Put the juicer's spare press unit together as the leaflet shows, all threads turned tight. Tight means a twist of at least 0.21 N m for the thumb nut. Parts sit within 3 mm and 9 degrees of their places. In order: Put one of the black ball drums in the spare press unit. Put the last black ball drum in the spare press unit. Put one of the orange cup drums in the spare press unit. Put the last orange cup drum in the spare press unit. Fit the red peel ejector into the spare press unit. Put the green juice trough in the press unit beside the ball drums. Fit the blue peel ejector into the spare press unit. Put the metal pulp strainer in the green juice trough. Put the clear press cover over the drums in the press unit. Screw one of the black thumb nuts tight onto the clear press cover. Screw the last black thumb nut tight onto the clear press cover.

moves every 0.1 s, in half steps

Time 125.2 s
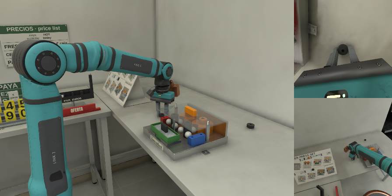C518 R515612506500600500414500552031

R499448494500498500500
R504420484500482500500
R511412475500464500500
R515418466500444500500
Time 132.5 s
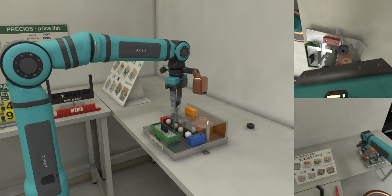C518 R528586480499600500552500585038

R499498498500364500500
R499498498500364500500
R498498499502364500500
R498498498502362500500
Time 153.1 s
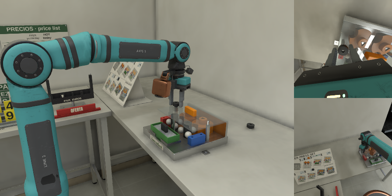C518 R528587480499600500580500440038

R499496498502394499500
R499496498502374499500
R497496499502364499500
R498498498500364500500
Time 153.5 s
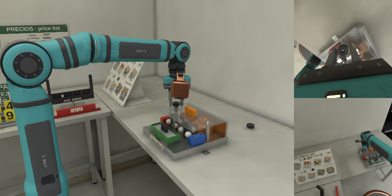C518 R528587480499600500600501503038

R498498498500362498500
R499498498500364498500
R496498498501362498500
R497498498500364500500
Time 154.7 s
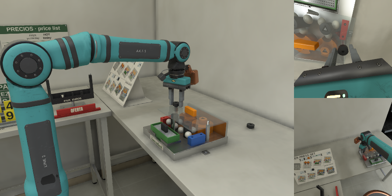C518 R528587480500600500417500556038

R497498500500362500500
R497498499500364500500
R499498498500362500500
R500496498500364500500
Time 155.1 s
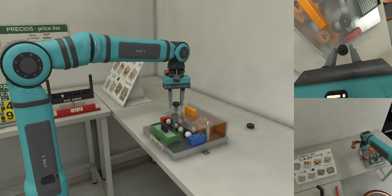C518 R528587480500600500401500489038

R498496498500362500500
R499496497500364500500
R497498498500362500500
R499498499499364501500
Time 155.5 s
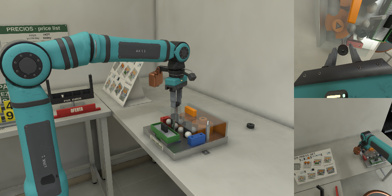C518 R528587480500600500440500420038

R497498500498362501500
R499498498500370500500
R498498499500390500500
R498498498500418500462
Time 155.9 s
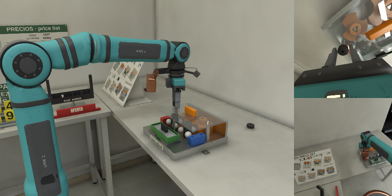C518 R528587480500600500512500401038

R498498498500452500500
hold
hold
hold
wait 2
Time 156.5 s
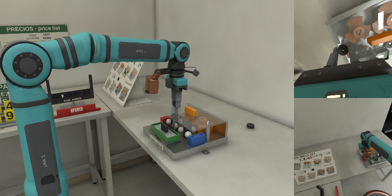C518 R528587480500600500532500405031

R498498499500522500500
R498498499500546500500
R498498499500582500500
R499498498500606500500
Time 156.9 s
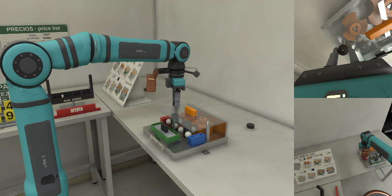C518 R528587480500600500503500400031

R498498498500622500500
R498498498500628500500
R500498498500630500500
R499498498500630500500
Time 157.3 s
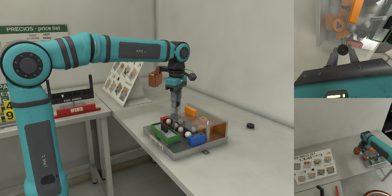C518 R528587480500600500434500425031

R499498498500630500500
R499498499500630500500
R499498497500630500500
R499498497500630500500
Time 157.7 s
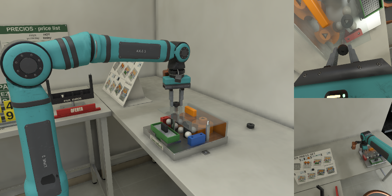C518 R528587480500600500400500491031

R498498498500630500500
R498498498500630500500
R497498496500630500500
R497498497500630500500
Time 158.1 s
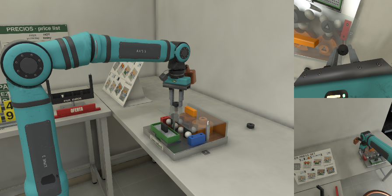C518 R528587480500600500422500563031

R496498498500630500500
R497498497500630500500
R497498498500630500500
R496498498500626500500
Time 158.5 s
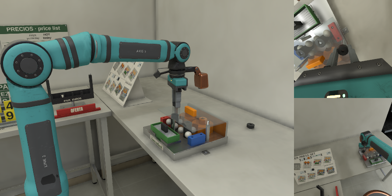C518 R529587480500600500487500599031

R497498497500604500500
R496498498500578500500
R498498498500558500500
R498498499500550500500
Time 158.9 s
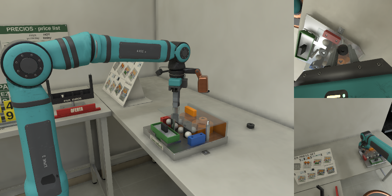C518 R528587480500600500534500594031

R497498499500548500500
R497498499500548500500
R497498499500548500500
R497498499500548500500
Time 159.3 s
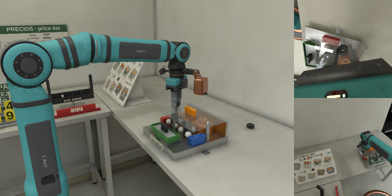C518 R528587480500600500559500581031

R497498499500548500500
R497498500500550500500
R497498500500550500500
R497498500500550500500
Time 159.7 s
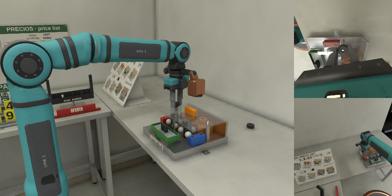C518 R528587480500600500580500560031

R497498500500550500500
R498498499500548500500
R499498497500538500500
R499498497500528500500
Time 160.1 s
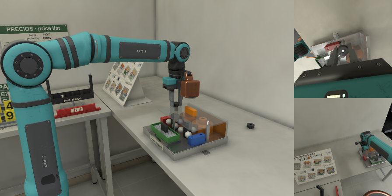C518 R528587480500600500592500539030

R499498497500520500500
R498498499500516500500
R498498499500516500500
R498498499500518500500
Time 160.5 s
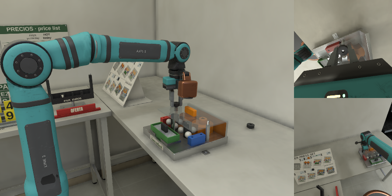C518 R528588480500600500595501530029

R498498499500498500500
hold
hold
hold
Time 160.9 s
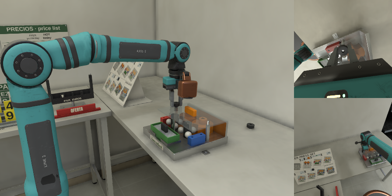C518 R528588480499600500595501530029

hold
R499498497500512500500
R499498497500522500500
R499498497500524500500
hold
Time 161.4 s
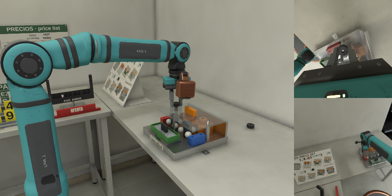C518 R528588480499600500597501522029

hold
hold
R498498500500504500513
hold
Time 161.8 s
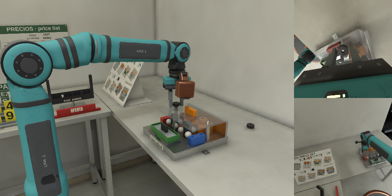C518 R528588480499600500598501520042

hold
hold
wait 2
R498474498
R503454496
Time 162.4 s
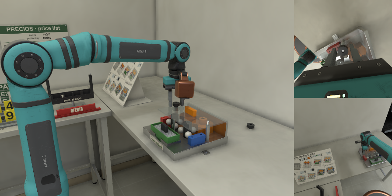C518 R528588480499600499598501519042

R522440494500494498500
R544446492500486500500
R575464492500470500500
R592482490500458500513
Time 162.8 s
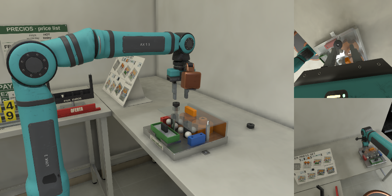C518 R535578479499600499597501526042

R600498490501446498500
R597506489501440498500
R593512488501436498500
R588516489500434500500
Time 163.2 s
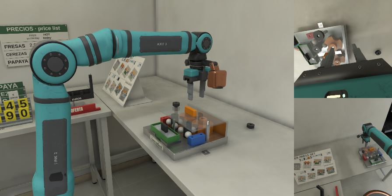C518 R552579478500600500583500556055

R586518488500434500500
R583520491500434497500
R582520490500434497500
R579518490500432497500
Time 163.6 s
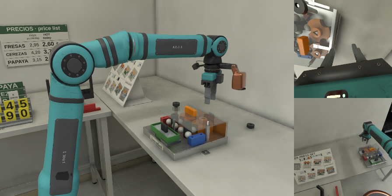C518 R566582476500600500555500584055

R579520489500432500500
R580520490500432500500
R580522490500432500500
R582522489501434498500
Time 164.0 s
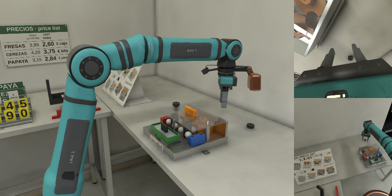C518 R580586475500600500517501598055

R583524489502434498500
R585526490502436498500
R590532490500438500500
R592538489500442500500
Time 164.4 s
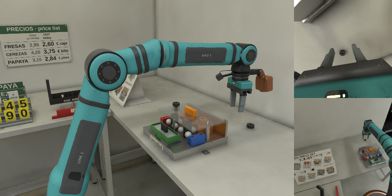C518 R595591473500600500479500598055

R586546490500452500500
R574550491501462498500
R550546492501478498500
R528540495
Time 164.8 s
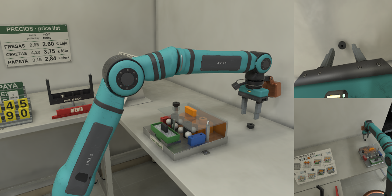C518 R608600472500600500456500590055

R511524496
hold
hold
hold
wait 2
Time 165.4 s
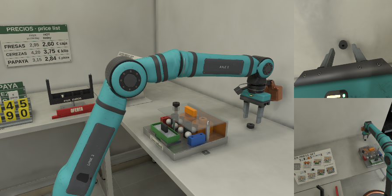C518 R610603472500600500455500589055

hold
R498510499
R496522500
R496534500
R496536498
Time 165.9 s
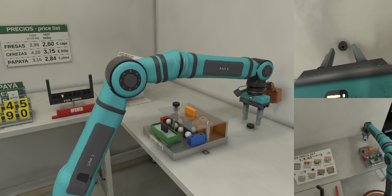C518 R610607472500600500455500589055

R498530499
R499524497
hold
hold
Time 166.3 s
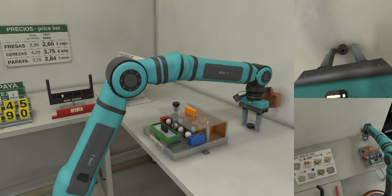C518 R610612472500600500455500589055

R498498499500500500500
R498496499500500500460
R498498499500500500460
R499496497500500500460
